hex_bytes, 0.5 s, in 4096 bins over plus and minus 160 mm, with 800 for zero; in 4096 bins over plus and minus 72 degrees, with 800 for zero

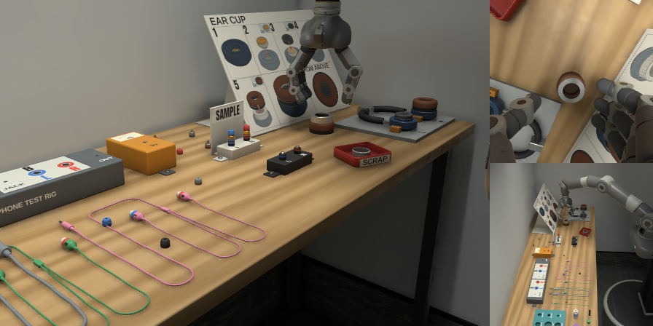R 182 233 1124, 0 100 0, -93 0 37, 78, tips 0 -57 176, 30 44 178, 0 44 178, -30 43 178. Camera 326, 0 34 94, 100 0 0

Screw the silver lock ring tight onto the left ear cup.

80680490F8008008009258008398028007D080180080780E8007DF801
